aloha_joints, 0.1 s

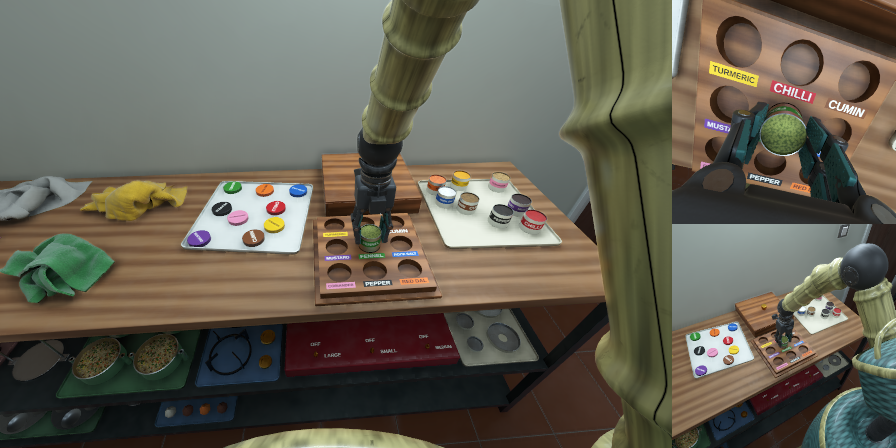R joints 150 -13 8 112 11 -36 -1, 666 -71 893, 0 0 -100, 9 -100 0, 51. Torso joints 526. Base. Head 1 41. Camera 134 1 1382, 75 2 -66, 2 -100 0
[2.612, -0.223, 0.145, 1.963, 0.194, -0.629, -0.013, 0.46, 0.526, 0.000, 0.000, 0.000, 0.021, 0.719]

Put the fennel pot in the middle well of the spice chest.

[2.604, -0.223, 0.145, 1.966, 0.194, -0.617, -0.013, 0.37, 0.526, 0.000, 0.000, 0.000, 0.021, 0.719]
